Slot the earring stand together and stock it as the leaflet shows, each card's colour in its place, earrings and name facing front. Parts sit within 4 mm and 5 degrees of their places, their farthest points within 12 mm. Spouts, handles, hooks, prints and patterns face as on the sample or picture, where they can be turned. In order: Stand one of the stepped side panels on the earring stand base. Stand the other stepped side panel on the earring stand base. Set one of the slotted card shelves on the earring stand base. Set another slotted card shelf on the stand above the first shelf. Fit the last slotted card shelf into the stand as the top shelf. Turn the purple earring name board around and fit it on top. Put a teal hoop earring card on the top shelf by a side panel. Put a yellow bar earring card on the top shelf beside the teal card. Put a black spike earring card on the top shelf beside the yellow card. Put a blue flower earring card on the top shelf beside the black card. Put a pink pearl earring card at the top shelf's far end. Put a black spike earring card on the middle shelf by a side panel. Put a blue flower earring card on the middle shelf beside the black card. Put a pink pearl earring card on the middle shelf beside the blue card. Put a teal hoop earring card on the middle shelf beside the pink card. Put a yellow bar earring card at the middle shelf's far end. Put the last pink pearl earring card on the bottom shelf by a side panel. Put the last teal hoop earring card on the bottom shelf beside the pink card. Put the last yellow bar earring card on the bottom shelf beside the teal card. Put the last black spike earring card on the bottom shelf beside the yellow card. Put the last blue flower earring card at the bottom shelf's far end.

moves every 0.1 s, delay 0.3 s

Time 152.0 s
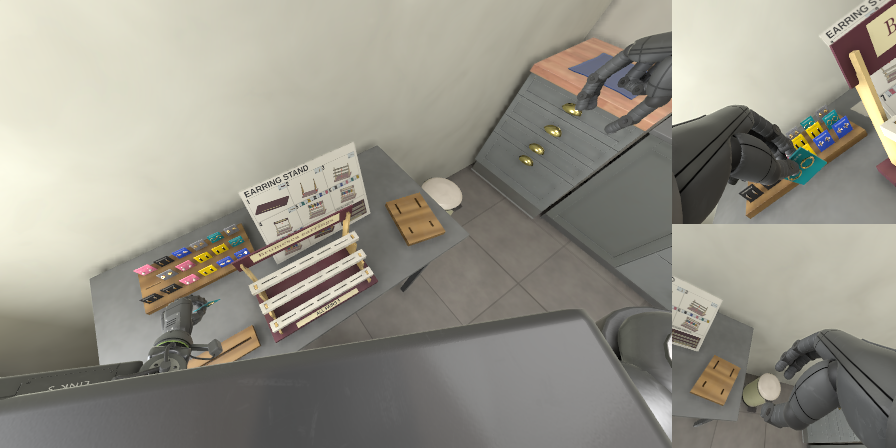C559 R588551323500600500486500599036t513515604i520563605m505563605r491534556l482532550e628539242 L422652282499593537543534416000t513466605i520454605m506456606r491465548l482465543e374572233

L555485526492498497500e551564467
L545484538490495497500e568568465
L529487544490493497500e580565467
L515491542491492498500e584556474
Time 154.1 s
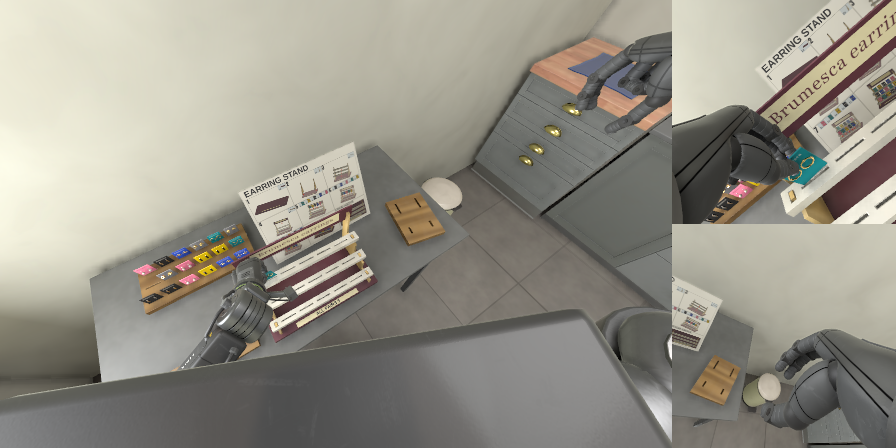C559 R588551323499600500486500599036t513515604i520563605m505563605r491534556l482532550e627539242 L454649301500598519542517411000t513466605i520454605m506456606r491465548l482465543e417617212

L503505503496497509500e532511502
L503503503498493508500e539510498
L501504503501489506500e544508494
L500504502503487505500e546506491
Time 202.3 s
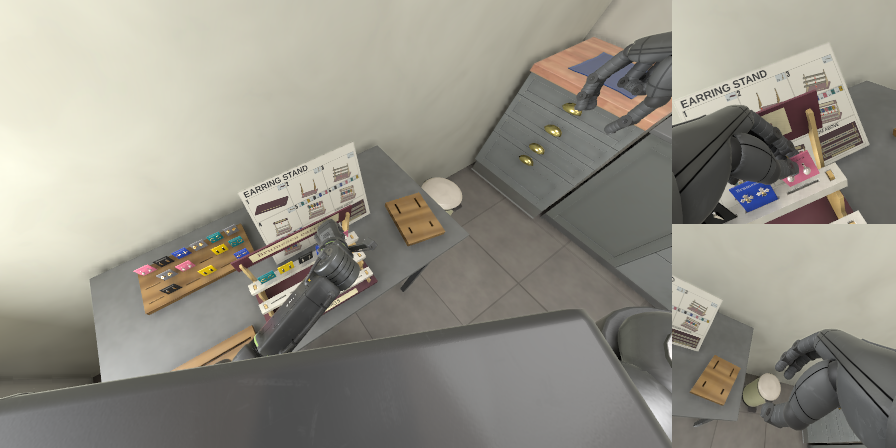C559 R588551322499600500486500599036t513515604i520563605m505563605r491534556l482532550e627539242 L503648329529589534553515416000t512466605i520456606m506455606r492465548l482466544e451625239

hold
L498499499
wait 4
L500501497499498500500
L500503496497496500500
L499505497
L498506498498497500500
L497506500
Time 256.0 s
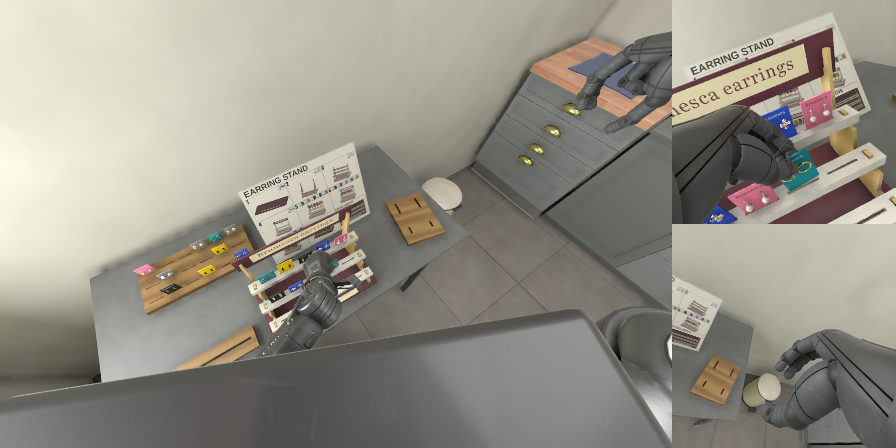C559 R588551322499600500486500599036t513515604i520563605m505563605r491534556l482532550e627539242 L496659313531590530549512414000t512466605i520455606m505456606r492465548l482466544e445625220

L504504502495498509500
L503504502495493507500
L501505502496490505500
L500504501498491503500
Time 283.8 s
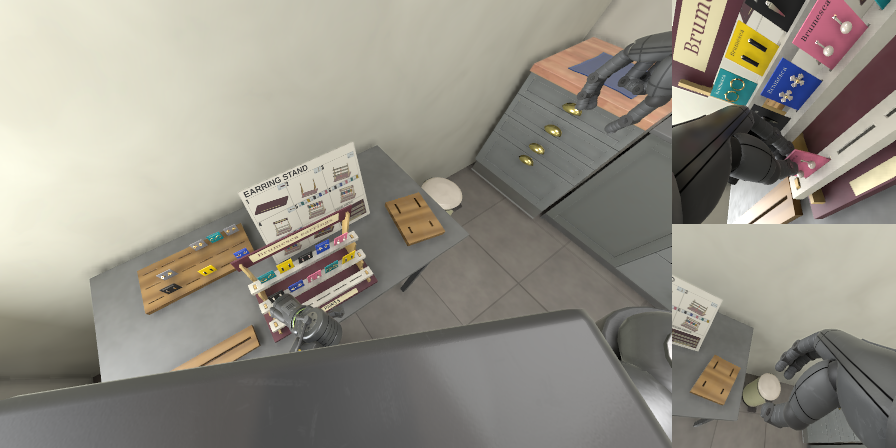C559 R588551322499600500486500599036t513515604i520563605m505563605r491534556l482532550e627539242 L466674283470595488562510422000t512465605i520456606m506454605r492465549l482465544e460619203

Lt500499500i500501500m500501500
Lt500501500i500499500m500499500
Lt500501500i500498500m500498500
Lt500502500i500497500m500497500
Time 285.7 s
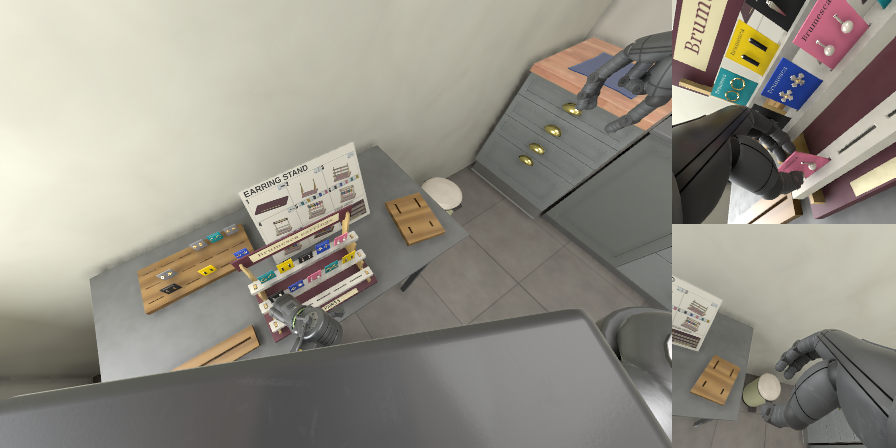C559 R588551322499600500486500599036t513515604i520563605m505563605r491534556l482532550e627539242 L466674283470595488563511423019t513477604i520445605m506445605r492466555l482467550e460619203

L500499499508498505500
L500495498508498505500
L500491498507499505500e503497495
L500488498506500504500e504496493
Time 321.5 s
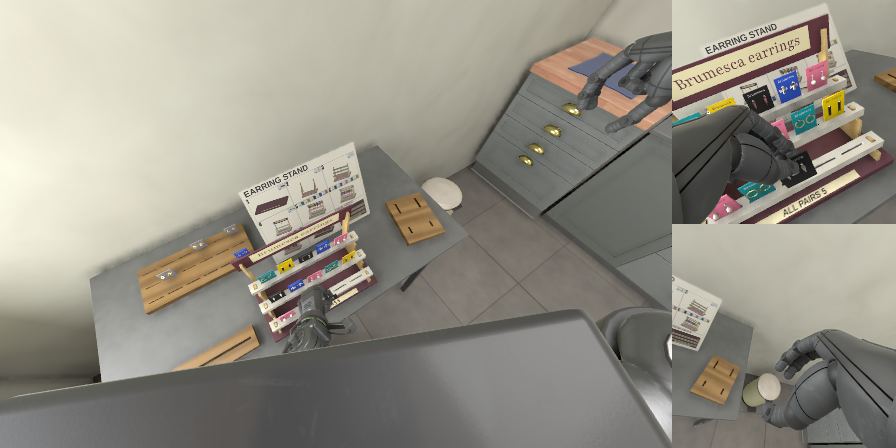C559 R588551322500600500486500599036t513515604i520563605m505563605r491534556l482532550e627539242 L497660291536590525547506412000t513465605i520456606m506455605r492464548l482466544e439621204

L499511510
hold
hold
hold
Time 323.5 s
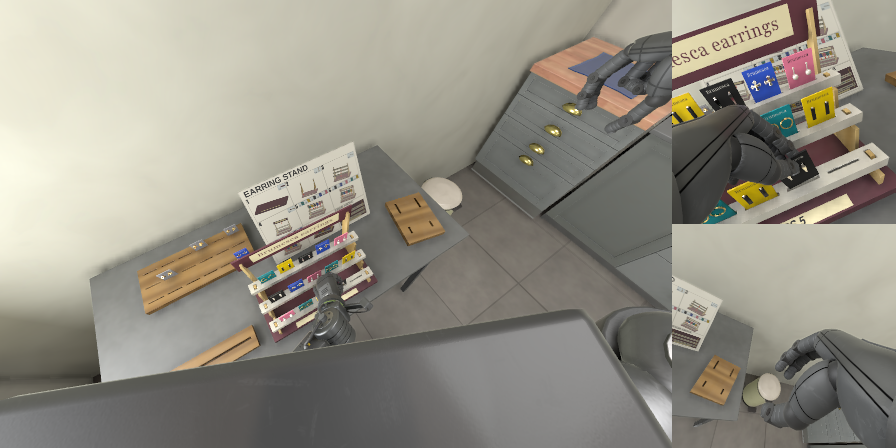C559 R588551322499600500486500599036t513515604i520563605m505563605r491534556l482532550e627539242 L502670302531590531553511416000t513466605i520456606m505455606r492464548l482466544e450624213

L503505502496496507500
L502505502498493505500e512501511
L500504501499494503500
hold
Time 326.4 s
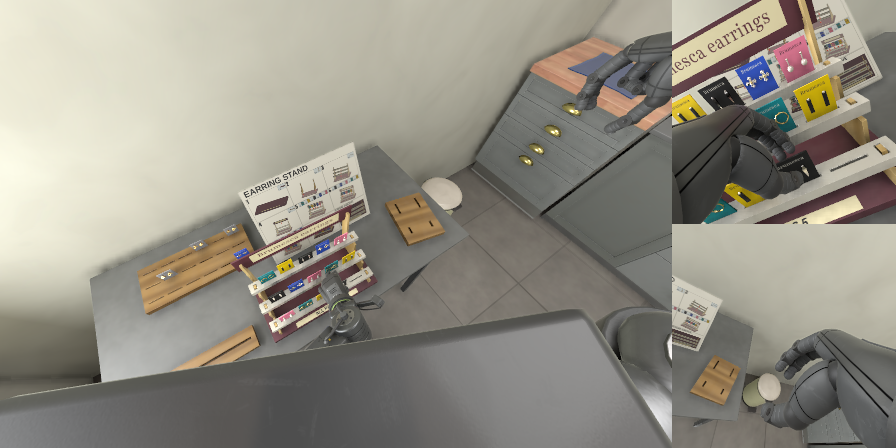C559 R588551322499600500486500599036t513515604i520563605m505563605r491534556l482532550e627539242 L502674304514594532558518421019t512477604i520445605m505445605r492466555l482468549e455624219

L500487498506500505500
L500486498506500504500
L500484498506500504500
L497478499
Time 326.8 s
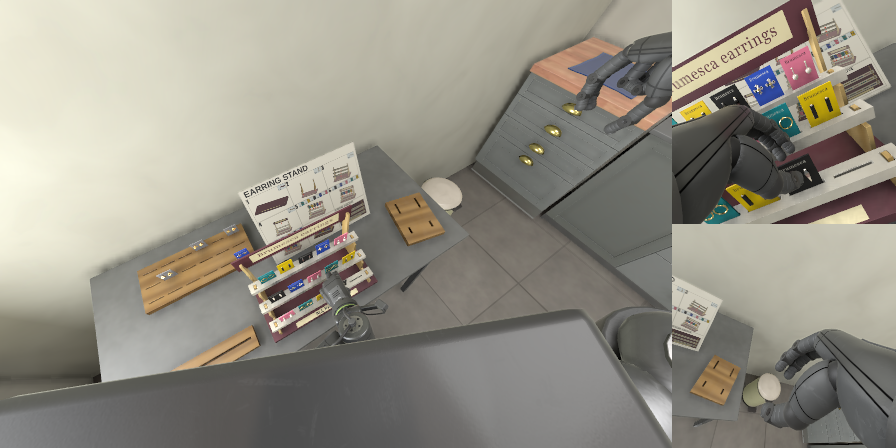C559 R588551322499600500486500599036t513515604i520563605m505563605r491534556l482532550e627539242 L502672303507591541559530425019t512477604i520445605m505445605r492466555l482468550e456624219

L493468501
L485458503500501500500
L476449506498502499500e491499485
L466445508497502499500e495497480
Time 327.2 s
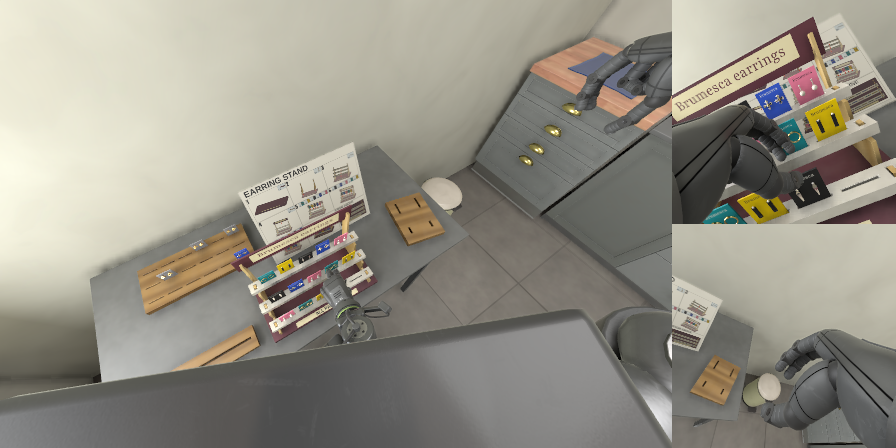C559 R588551322499600500486500599036t513515604i520563605m505563605r491534556l482532550e627539242 L502666303503589546557536426019t512477604i520445605m505445605r492466555l482468550e456624218

L459444511496502498500e495497485
L453447514496502498500
L449451517495502498500
L446456520495502497500
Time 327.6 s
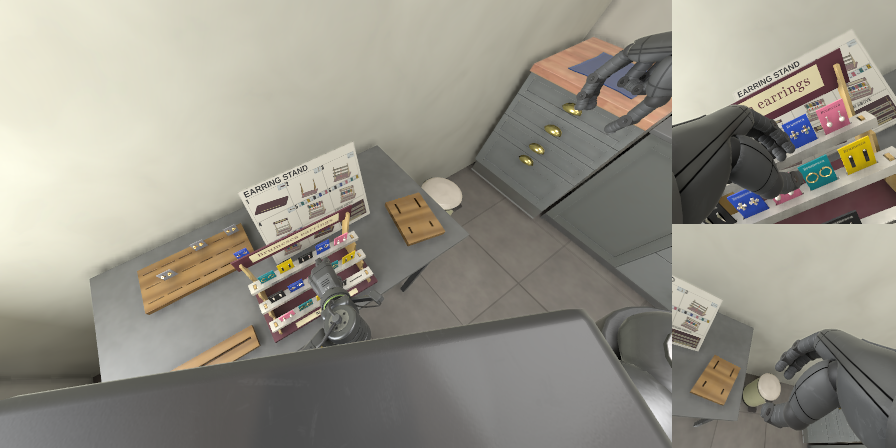C559 R588551322499600500486500599036t513515604i520563605m505563605r491534556l482532550e627539242 L495650305505590543556533424019t512477604i520445605m505445605r492466555l482468550e454623213

L444461523494502496500e492505518
L441469526493502495500e491505525
L439478528493503495500
L437491529493503495500
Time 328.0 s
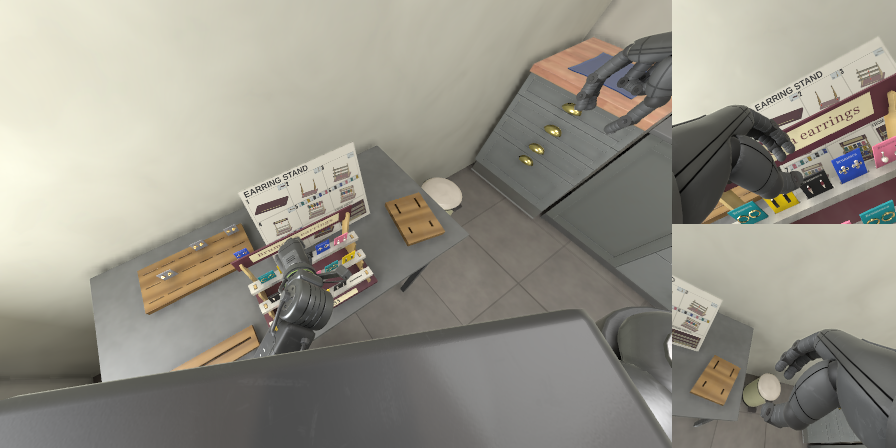C559 R588551322499600500486500599036t513515604i520563605m505563605r491534556l482532550e627539242 L478634311509592538555527421019t512477604i520445605m505445605r492466555l482468550e450624213

L437504529493502494500e459500531
L438518527493502494500
L441529524494501495500
L444538520495501496500
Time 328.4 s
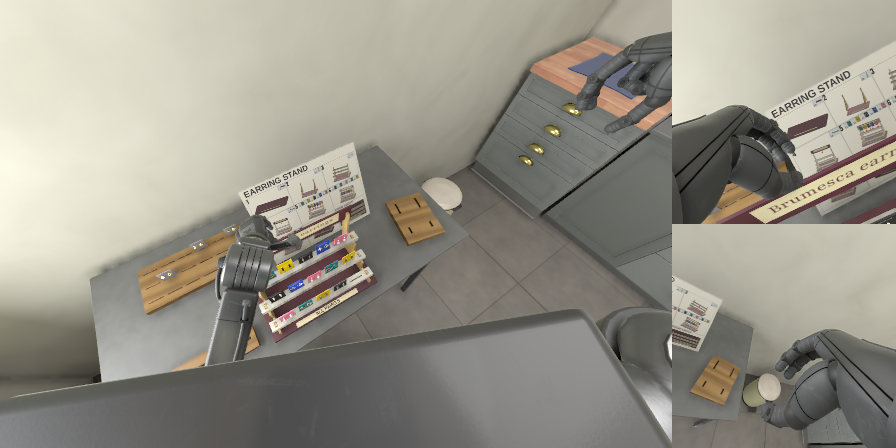C559 R588551322499600500486500599036t513515604i520563605m505563605r491534556l482532550e627539242 L459628321516594529554516417019t512477604i520445605m505445605r492466555l482468550e444625222

L448544516496501496500
L453551512496501497500
L457556509497501497500
L463560507498501498500
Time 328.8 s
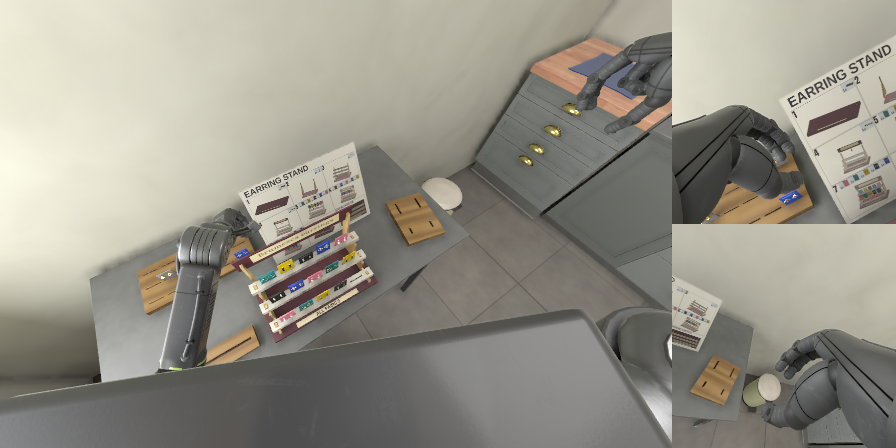C559 R588551322499600500486500599036t513515604i520563605m505563605r491534556l482532550e627539241 L443636328521595522553508416019t512477604i520445605m505445605r492466555l482468550e432624228

L470562505498501499500
L477559503498500499500
L485554500
L491545499
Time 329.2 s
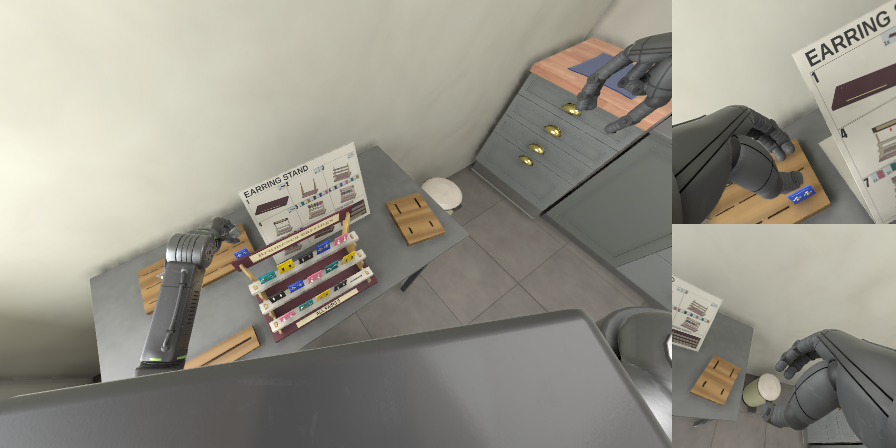C559 R588551322499600500486500599036t513515604i520563605m505563605r491534556l482532550e627539241 L427656332525595518552502414019t512477604i520445605m505445605r492466555l482468550e424622229

L496535498
L498523499500500500500
hold
hold
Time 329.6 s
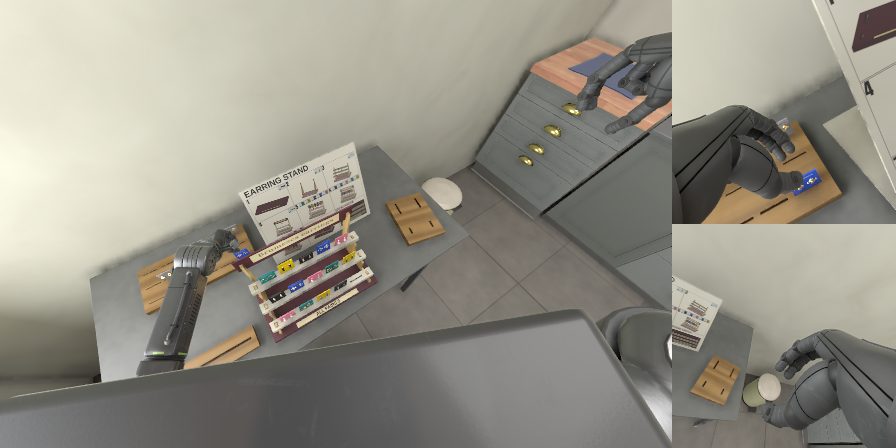C559 R588551322499600500486500599036t513515604i520563605m505563605r491534556l482532550e627539241 L422673333526595516552500414019t512477604i520445605m505445605r492466555l482468550e423622231

hold
hold
hold
hold
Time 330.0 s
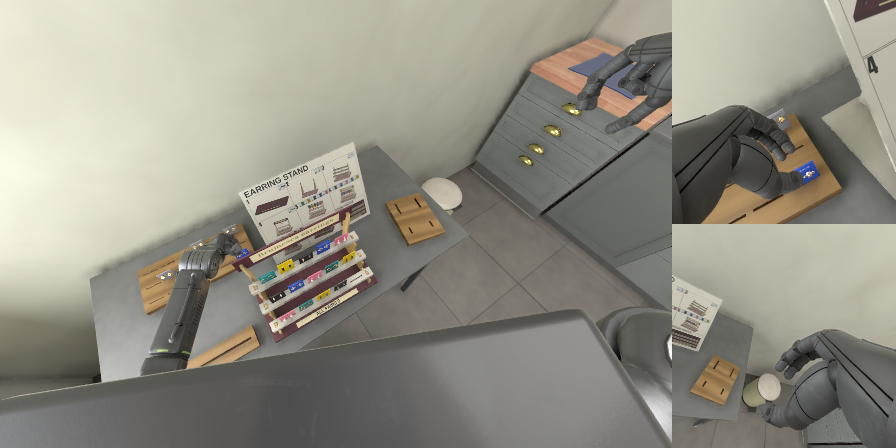C559 R588551322499600500486500599036t513515604i520563605m505563605r491534556l482532550e627539241 L421677333526595516552500414019t512477604i520445605m505445605r492466555l482468550e424622232

hold
L500500498
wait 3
L499505499t500497500i500502500m500503500
L499511499500501500500t500495500i500504500m500505500
L500515499t500495500m500505500
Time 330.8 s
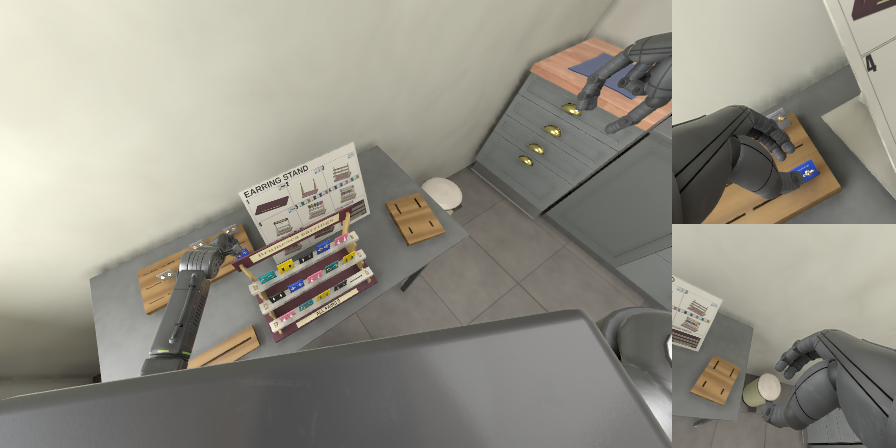C559 R588551322499600500486500599036t513515604i520563605m505563605r491534556l482532550e627539241 L422678333526595516552500414019t512477604i520445605m505445605r492466555l482468550e424622232

L500516499t500495500i500504500m500505500
L500511499t500496500i500504500m500505500
L499506499t500496500i500504500m500505500
Lt500495500i500504500m500505500
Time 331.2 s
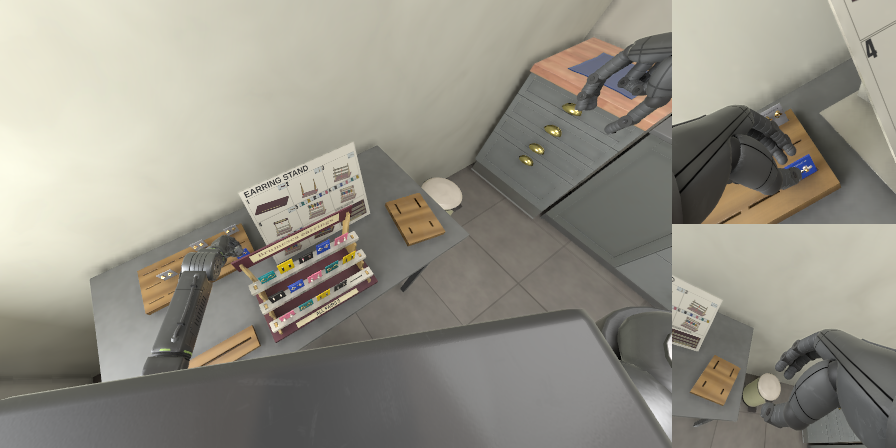C559 R588551322499600500486500599036t513515604i520563605m505563605r491534556l482532550e627539241 L422681333526595516551500414010t513472604i520448605m505450605r492466555l482468550e424622233

Lt500495500i500504500m500505500
Lt500498500i500505500m500501500
Lm500502499
Lt500493498i500501499m500504498l500499500
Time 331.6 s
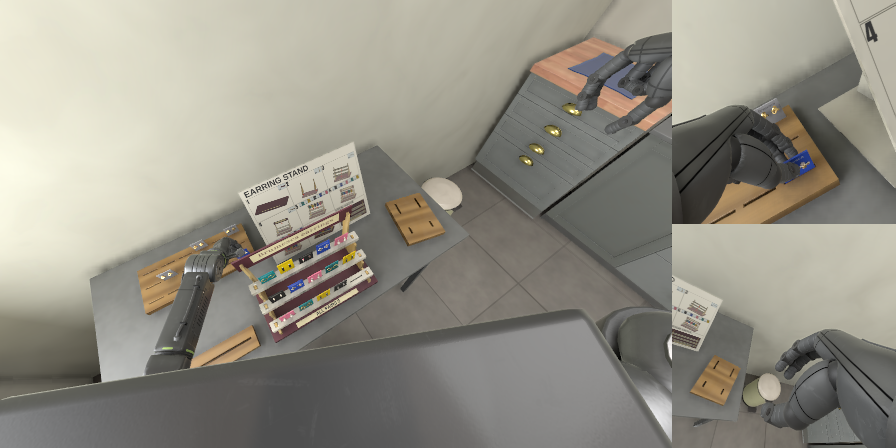C559 R588551322499600500486500599036t513515604i520563605m505563605r491534556l482532550e627539241 L422683333526595516551500414001t513468605i520453605m505455606r492466555l482468550e425622233

L500499499t501490496m500505497r500500498l501499498
L499493499i499501499
L499485499t501491497i499503499m499506498r500500497l501500498
L500474499i499504499l500500498
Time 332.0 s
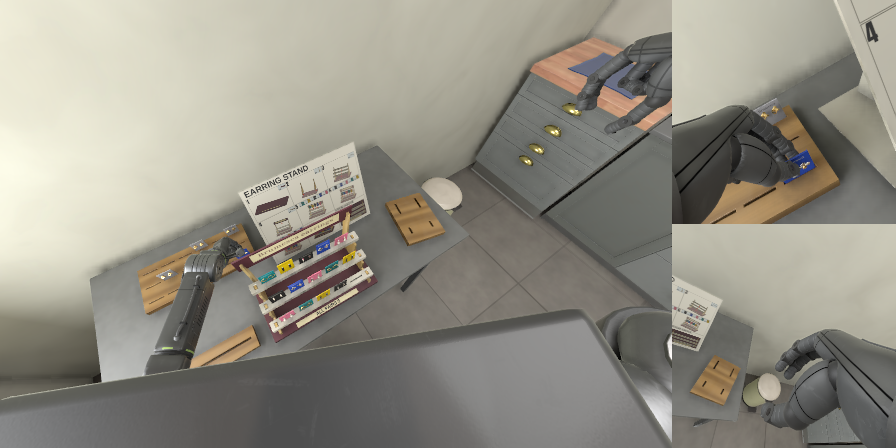C559 R588551322499600500486500599036t513515604i520563605m505563605r491534556l482532550e627539241 L422683333526595516551500414000t513467605i520456605m505456606r492466555l482468550e425622233

L501464499r499500498l500500498
L503452500500500499500
L505442500500501498500r500500498l500500498e487496496
L509435502500502497500e486496500
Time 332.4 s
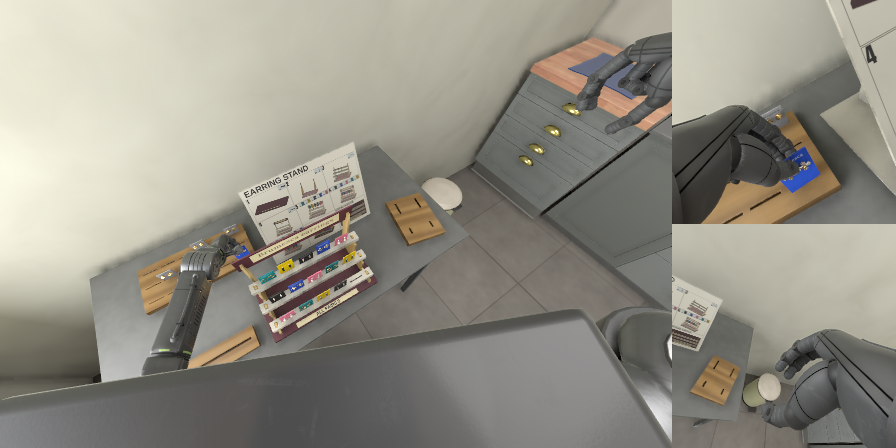C559 R588551322499600500486500599036t513515604i520563605m505563605r491534556l482532550e627539241 L422678333526595516551500414000t513466605i520455605m505457606r492466552l483467547e424622232

L513432502501502497500e488496505
L519432502501503496500
L525433502500504495500t500491497r500499499l500499499
L531435501500505493500
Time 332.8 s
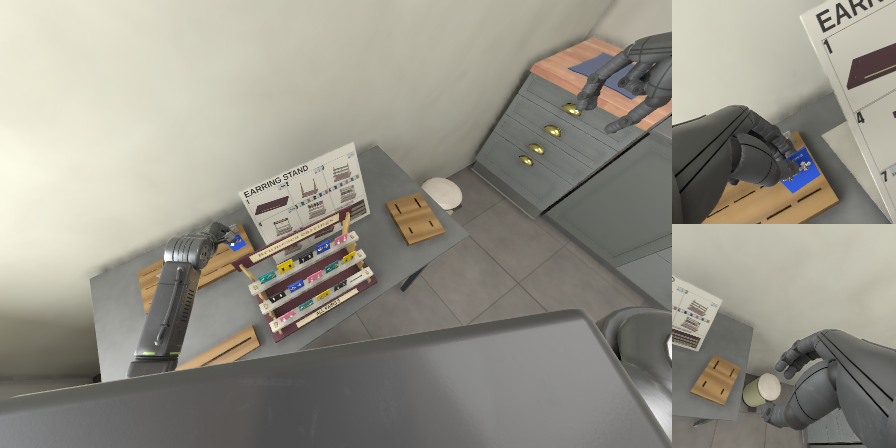C559 R588551322499600500486500599036t513515604i520563605m505563605r491534556l482532550e627539242 L424659334528595516550499414000t513466605i520455605m505457606r492466550l482467545e421621231

L536438501500506492500e485492523
L542443499501507490500e474486525
L547449497500508489500e468481527
L552455494500509488500e470479527
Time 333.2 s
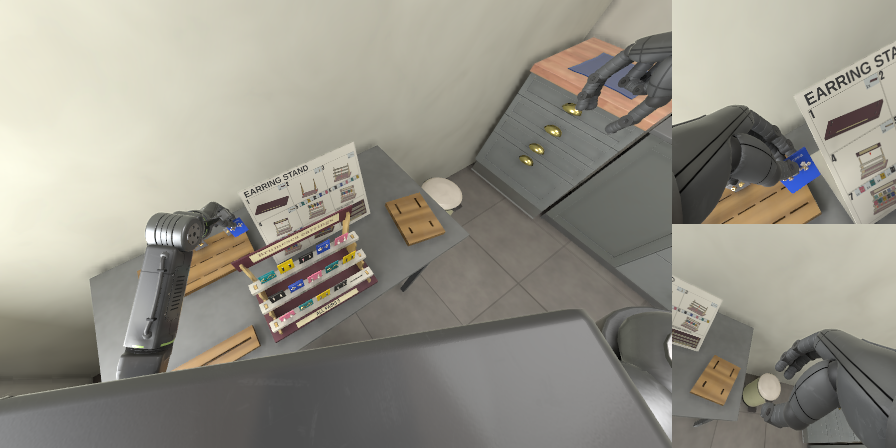C559 R588551322499600500486500599036t513515604i520563605m505563605r491534556l482532550e627539241 L433637335534593515547497412000t513466605i520455605m505457606r492465549l482466544e419620235

L557462491500509488500e474479527
L561471487501509488500e480481525
L565480484501508488500e485484524
L566491481501507489500e491488521
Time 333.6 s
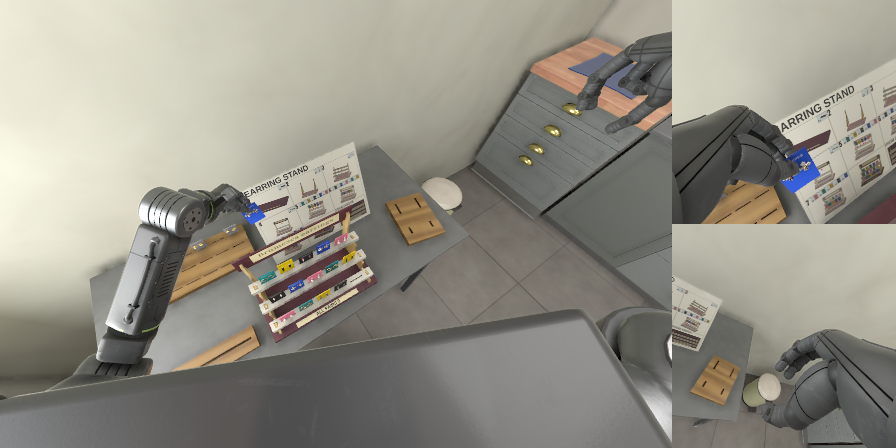C559 R588551322499600500486500599036t513515604i520563605m505563605r491534556l482532550e627539241 L449621334545588512538493408000t513466605i520455605m505457606r492465549l482466544e411615243

L566501478501506491500e497491520
L564512476502504493500e508500513
L562522474502502495500e522512504
L559531473502499498500e534522494
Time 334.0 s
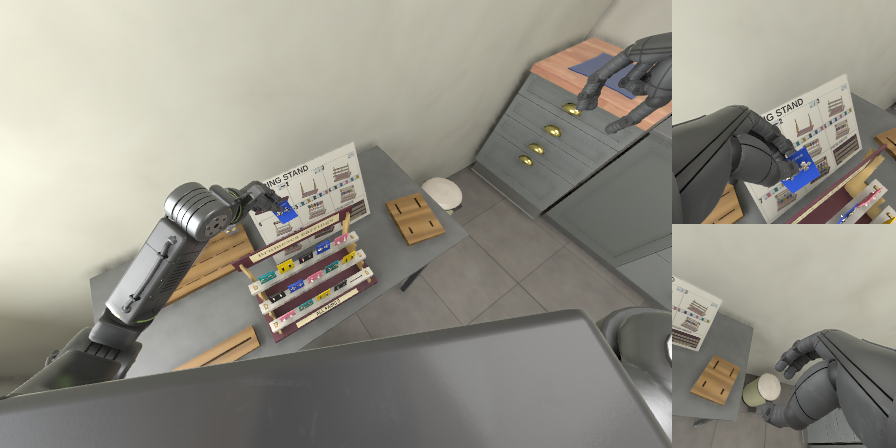C559 R588551322500600500486500599036t513515604i520563605m505563605r491534556l482532550e627539241 L470615329556582509530490405000t513466605i520455605m505457606r492465549l482466544e406610251

L555539473502497501500e543527485
L549545474503494504500e549529476
L544550476503492507500e549526472
L539555478503490509500e549522470
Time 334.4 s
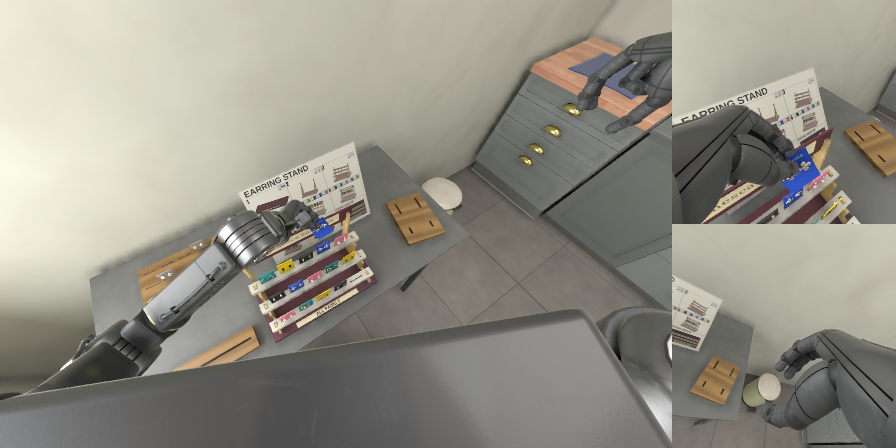C559 R588551322500600500486500599036t513515604i520563605m505563605r491534556l482532550e627539241 L488621322560580509528490404000t513466605i520455605m505457606r492465549l482466544e411613253

L535558480504489510500e553518465
L530561483504488511500e552514467
L525561485503488512500
L520556488503489511500
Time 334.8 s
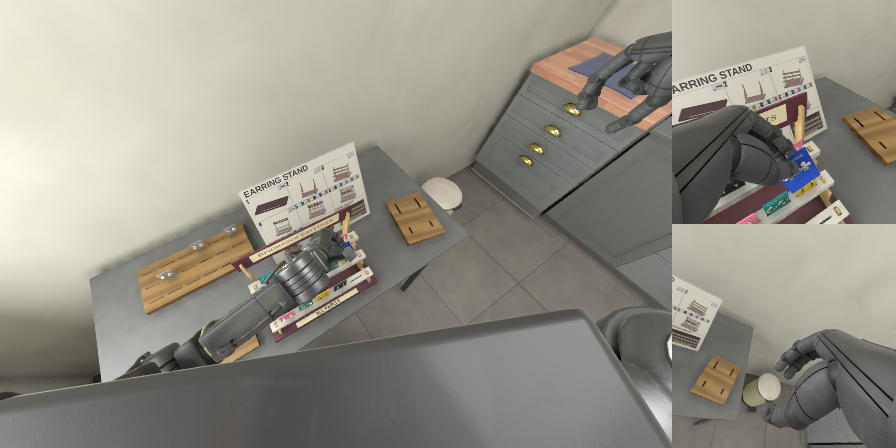C559 R588551322500600500486500599036t513515604i520563605m505563605r491534556l482532550e627539241 L505639314552584518538496407000t513466605i520455605m505457606r492465549l482466544e427621245

L514549491502491510500
L508538495502494507500
L504528497
L501516498501498502500t499492497m500505497r499499499
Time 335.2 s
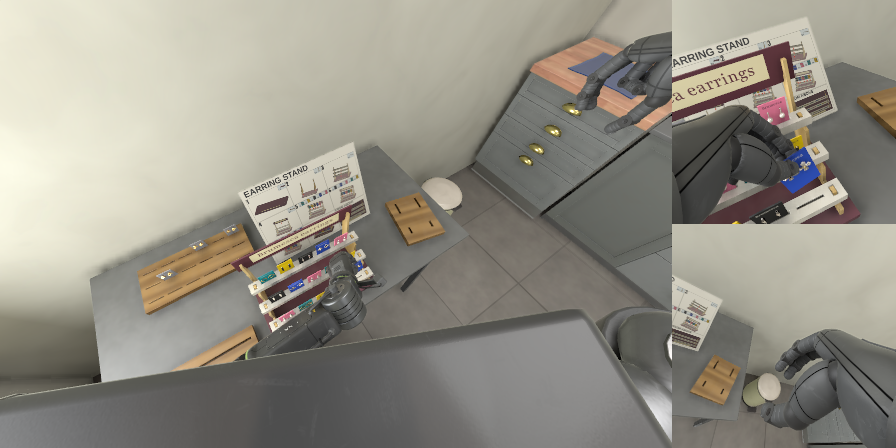C559 R588551322500600500486500599036t513515604i520563605m505563605r491534556l482532550e627539242 L512659310538589527549505413000t513466605i520455605m505457606r492465549l482466544e442625236

hold
hold
hold
hold
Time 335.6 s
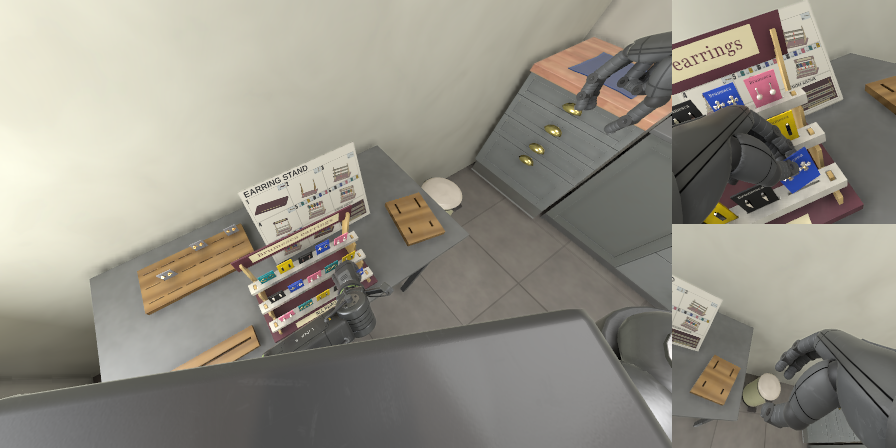C559 R588551322500600500486500599036t513515604i520563605m505563605r491534556l482532550e627539242 L514668309533590529553509415000t513466605i520455605m505457606r492465548l482466544e448625235

L499501499502503501500
L500503498506508504500
L500505498508510505500e488500506
L499506498506508504500
L497507499
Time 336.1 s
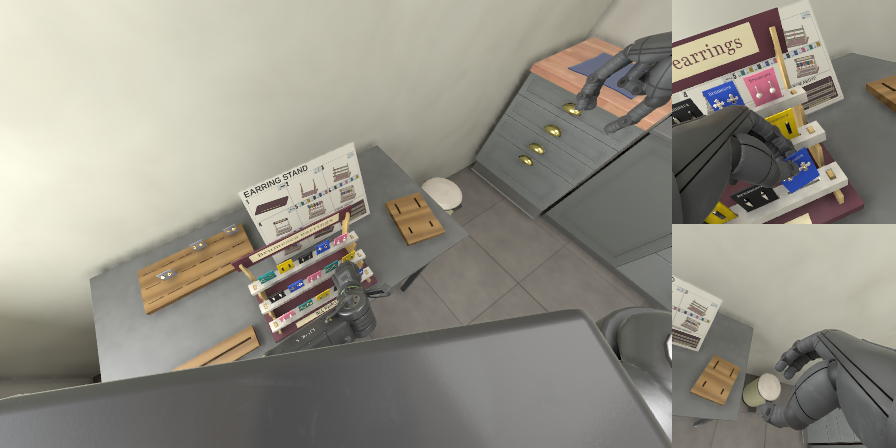C559 R588551322499600500486500599036t513515604i520563605m505563605r491534556l482532550e627539242 L514669309532590530553509416000t512466605i520455605m506457606r491464548l482466544e449625235

L497506500500502503500
L500505502497501506500
L503504502495500509500
L504504502494497507500
